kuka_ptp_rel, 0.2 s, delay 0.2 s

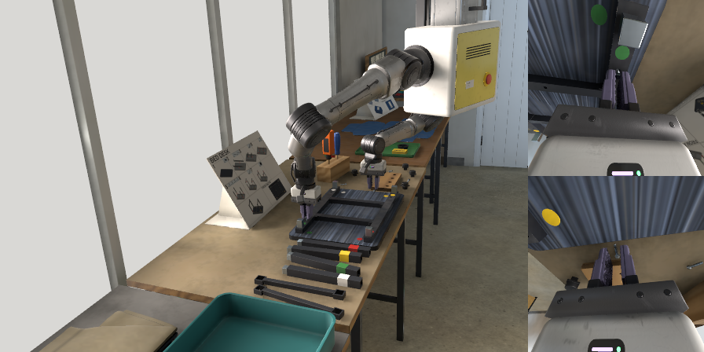R joints 40 16 -90 99 41 -84 -31, 321 9 36, -1 0 -100, 90 45 -1, 16. L joints 21 75 -70 111 53 -54 -20, 289 427 55, -1 0 -100, 91 41 0, 8. Torso joints 469. Base. Camera -881 1548 754, 74 -59 -32, -64 -76 -8

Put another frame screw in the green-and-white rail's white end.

R: PTP_REL {A1 -0.07, A2 0.01, A3 -0.05, A4 -0.27, A5 -0.06, A6 0.24, A7 -0.13}
L: PTP_REL {A1 0.02, A2 -0.13, A3 0.01, A4 -0.12, A5 0.00, A6 -0.03, A7 -0.03}
L: GRIP(0.1)
